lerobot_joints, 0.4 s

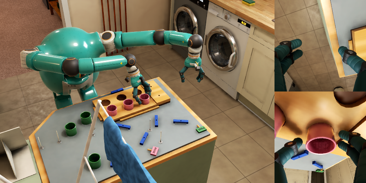R joints 137 4 -85 63 88 -71 -30, 490 271 64, 31 20 -93, -51 86 1, 69, tips 0 -43 145, 12 43 147, -12 43 147. L joints 105 84 -50 57 -93 109 -110, 565 527 152, 1 -1 -100, -33 -94 1, 70, tips 0 44 145, 12 -43 146, -12 -43 146. Torso joints 341. Base. Camera 1627 -313 1120, -71 34 -62, 45 89 -2
{"right_j1.pos": 137.3, "right_j2.pos": 4.4, "right_j3.pos": -85.1, "right_j4.pos": 63.0, "right_j5.pos": 88.1, "right_j6.pos": -71.4, "right_j7.pos": -30.4, "right_grip.pos": 55, "right_thumb_x.pos": 0.0, "right_thumb_y.pos": -43.4, "right_thumb_z.pos": 145.3, "right_index_x.pos": 11.5, "right_index_y.pos": 42.8, "right_index_z.pos": 146.7, "right_middle_x.pos": -11.5, "right_middle_y.pos": 42.7, "right_middle_z.pos": 146.6, "left_j1.pos": 104.6, "left_j2.pos": 84.4, "left_j3.pos": -50.2, "left_j4.pos": 57.4, "left_j5.pos": -93.2, "left_j6.pos": 109.3, "left_j7.pos": -110.2, "left_grip.pos": 55, "left_thumb_x.pos": 0.0, "left_thumb_y.pos": 44.1, "left_thumb_z.pos": 145.3, "left_index_x.pos": 11.5, "left_index_y.pos": -42.7, "left_index_z.pos": 146.2, "left_middle_x.pos": -11.5, "left_middle_y.pos": -42.6, "left_middle_z.pos": 146.3, "t1.pos": 340.8, "forward.pos": 0.0, "left.pos": 0.0, "turn_left.pos": 0.0}

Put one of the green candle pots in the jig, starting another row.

{"right_j1.pos": 139.3, "right_j2.pos": 4.7, "right_j3.pos": -82.9, "right_j4.pos": 61.6, "right_j5.pos": 89.5, "right_j6.pos": -73.9, "right_j7.pos": -32.0, "right_grip.pos": 55, "right_thumb_x.pos": 0.0, "right_thumb_y.pos": -42.9, "right_thumb_z.pos": 145.3, "right_index_x.pos": 11.5, "right_index_y.pos": 43.3, "right_index_z.pos": 146.7, "right_middle_x.pos": -11.5, "right_middle_y.pos": 43.1, "right_middle_z.pos": 146.6, "left_j1.pos": 104.6, "left_j2.pos": 84.4, "left_j3.pos": -50.2, "left_j4.pos": 57.5, "left_j5.pos": -93.2, "left_j6.pos": 109.3, "left_j7.pos": -110.1, "left_grip.pos": 56, "left_thumb_x.pos": 0.0, "left_thumb_y.pos": 43.5, "left_thumb_z.pos": 145.3, "left_index_x.pos": 11.5, "left_index_y.pos": -42.5, "left_index_z.pos": 146.2, "left_middle_x.pos": -11.5, "left_middle_y.pos": -42.9, "left_middle_z.pos": 146.4, "t1.pos": 340.8, "forward.pos": -0.1, "left.pos": -0.2, "turn_left.pos": 0.0}
